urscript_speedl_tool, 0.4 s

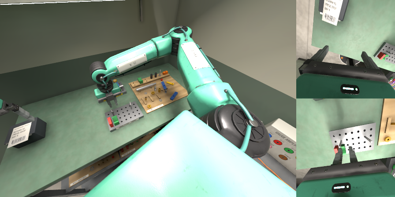R -197 441 349, 0 100 0, 88 0 48, 22. L -510 347 161, 0 100 0, 77 0 64, 110. Base. Head -40 48. Camera 1440, 0 75 66, 100 0 0

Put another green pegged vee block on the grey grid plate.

speedl(in_tool([0.160, 0.187, -0.010, 0.00, 0.00, 0.00]), a=5) # right
rq_move(205) # right
speedl(in_tool([0.000, 0.002, 0.000, 0.00, 0.00, 0.00]), a=5) # left
rq_move(0) # left
set_base([0.000, 0.000, 0.000])
set_head([0.00, 0.00])
